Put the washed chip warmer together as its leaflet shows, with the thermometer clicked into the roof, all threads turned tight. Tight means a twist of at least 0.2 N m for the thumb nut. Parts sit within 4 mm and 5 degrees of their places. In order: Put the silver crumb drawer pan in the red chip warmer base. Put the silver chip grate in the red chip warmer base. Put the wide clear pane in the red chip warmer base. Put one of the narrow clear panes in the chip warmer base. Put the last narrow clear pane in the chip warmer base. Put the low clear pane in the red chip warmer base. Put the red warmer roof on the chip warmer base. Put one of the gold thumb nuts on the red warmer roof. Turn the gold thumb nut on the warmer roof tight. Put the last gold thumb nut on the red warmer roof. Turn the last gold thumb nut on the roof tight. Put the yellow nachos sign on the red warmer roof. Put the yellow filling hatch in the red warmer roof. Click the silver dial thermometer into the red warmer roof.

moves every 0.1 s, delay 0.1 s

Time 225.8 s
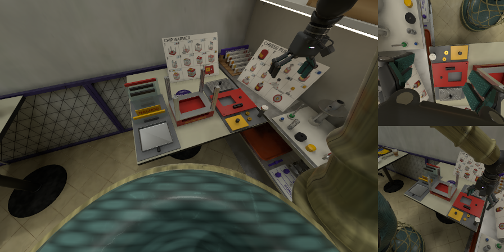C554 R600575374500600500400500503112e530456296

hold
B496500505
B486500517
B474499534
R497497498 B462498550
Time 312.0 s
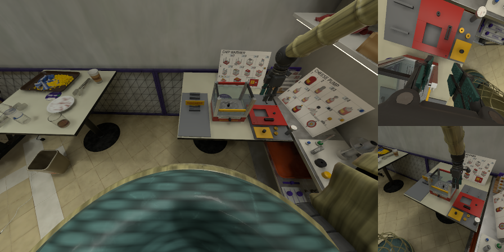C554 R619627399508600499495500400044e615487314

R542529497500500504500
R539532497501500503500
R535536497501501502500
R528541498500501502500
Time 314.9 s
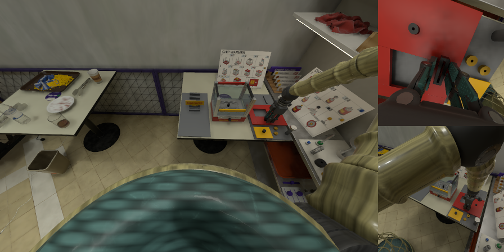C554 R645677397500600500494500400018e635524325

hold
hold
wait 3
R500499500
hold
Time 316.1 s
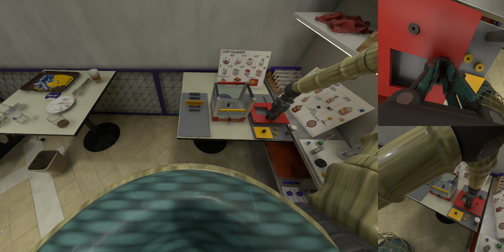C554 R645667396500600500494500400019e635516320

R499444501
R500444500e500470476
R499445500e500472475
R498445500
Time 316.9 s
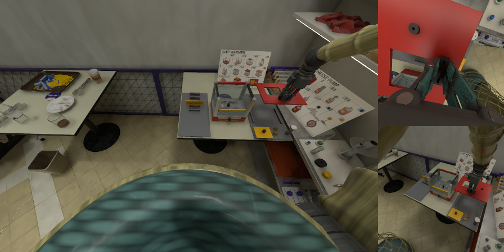C554 R640622399500600500494500400019e630491303

R457472513500499500500
R452481515
R450490516
R449495516501500500500
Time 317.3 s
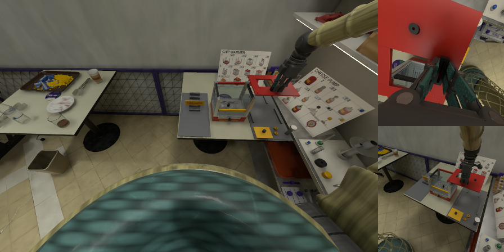C554 R618614406500600499494499400019e619485308

R449499515
R448502515
R448504515501499500500
R450505516
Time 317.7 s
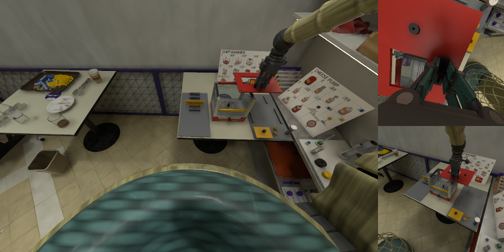C554 R599615412500600499495500400019e606484317

R450506515
R452505515
R460502512
R469498509
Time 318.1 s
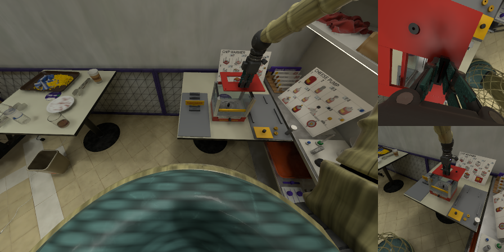C554 R579617419500600500495500400019e594485326

R484497504
R495497501
hold
hold
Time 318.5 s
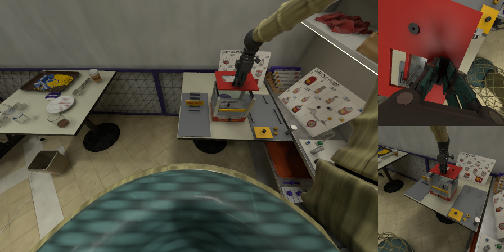C554 R574617420500600500495500400019e591485327

hold
hold
hold
hold
R500499500501499500500
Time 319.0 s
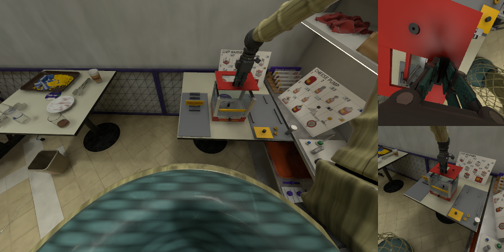C554 R574617420500600500495500400019e591485327

R499499498
R498499487
R497499476
R496500473
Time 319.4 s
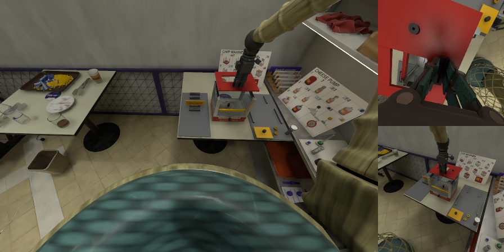C554 R574617415500600500496500400019e592482324

R496501478
R498505487
R499506495
R500503499
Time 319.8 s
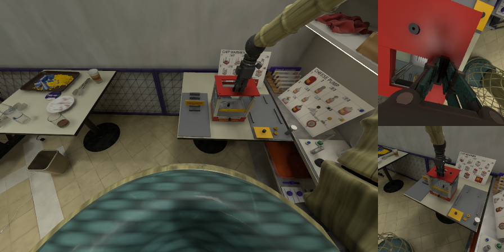C554 R573620409500600500496500400019e592480322

hold
hold
hold
R499502500
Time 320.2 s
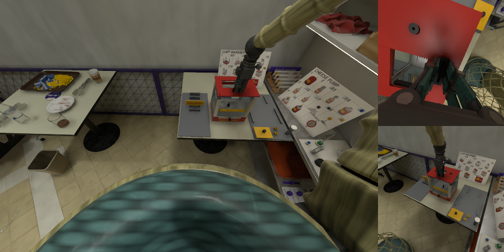C554 R573620409500600500496500400019e592481322

R499505500
R499507499
R499506499
hold
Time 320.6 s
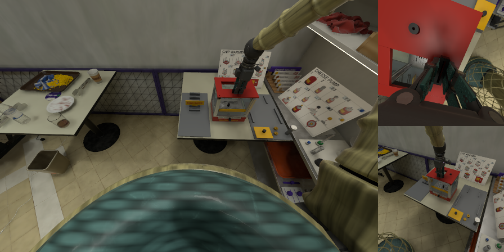C554 R573623409500600500496500400019e591482324

hold
hold
R500503500
R500507500
R499508500
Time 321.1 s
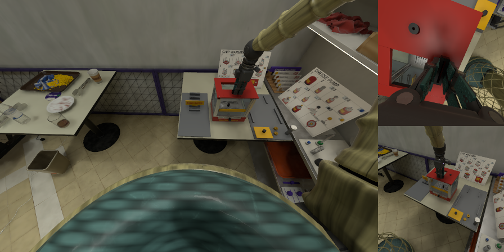C554 R573624409500600500496500400019e591483325

R499506500
hold
hold
R500502500500500500525
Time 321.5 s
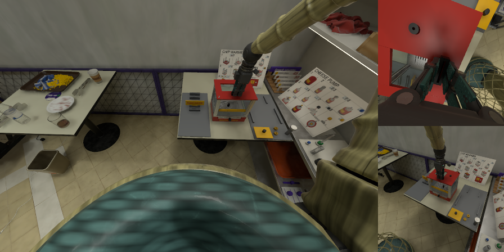C554 R573626409500600500496500400019e591484326

hold
hold
hold
hold
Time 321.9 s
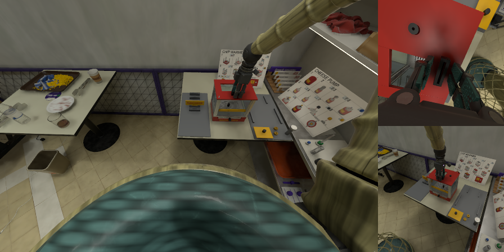C554 R573627409500600500496500400044e591484326

hold
hold
hold
R499485499
R501471499500501500494
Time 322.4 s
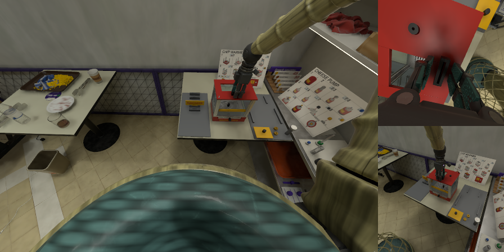C554 R573623409500600500496500400044e591483324

R511469496500506500500
R522477492500512500500
R529488491500516500500
R532497490500518500500
